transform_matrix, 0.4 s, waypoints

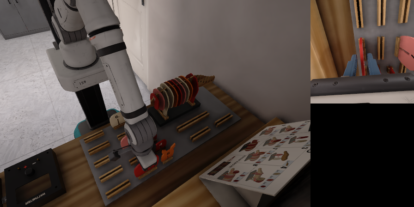R 619 11 880, 0 0 -100, -100 1 0, 24. Base. Camera 853 -107 1495, -55 38 -74, 55 84 3
matrix: -0.013 -1.000 -0.004 0.619 -1.000 0.013 -0.001 0.011 0.001 0.004 -1.000 0.880; gripper: 0.024
base: 0.000 0.000 0.000

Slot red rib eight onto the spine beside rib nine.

matrix: -0.012 -1.000 -0.004 0.620 -1.000 0.012 0.000 0.011 0.000 0.004 -1.000 0.877; gripper: 0.000
